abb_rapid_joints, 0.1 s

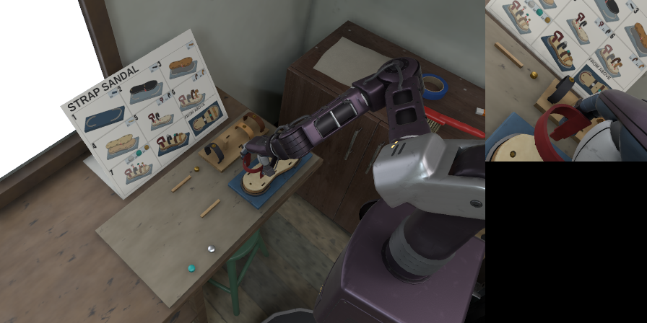R joints 79 73 -109 131 27 -64 89, 418 -256 96, 1 -1 -100, 98 -18 1, 49, tips 12 8 104, 20 69 105, 5 70 105, -8 35 48, -18 35 43. Torso joints 732. Base. Camera 137 290 960, 30 -50 -81, -84 -54 3
MoveAbsJ [78.7,73.0,-108.7,130.7,26.9,-64.4,88.8], vmax, fine, tool0;
g_MoveTo 49.1;
Set_thumb [12.2,7.8,104.4];
Set_index [20.2,69.3,105.4];
Set_middle [5.3,69.6,104.9];
Set_ring [-8.2,34.8,47.8];
Set_little [-18.3,34.7,42.9];
Set_torso [732.1];
Set_base [0.0,0.0,0.0];

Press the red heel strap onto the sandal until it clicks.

MoveAbsJ [77.3,72.8,-109.0,132.7,25.1,-66.0,90.7], vmax, fine, tool0;
g_MoveTo 34.1;
Set_thumb [14.4,39.3,97.4];
Set_index [19.0,52.5,102.1];
Set_middle [4.9,53.8,100.9];
Set_ring [-8.2,35.5,47.0];
Set_little [-18.0,34.7,42.8];
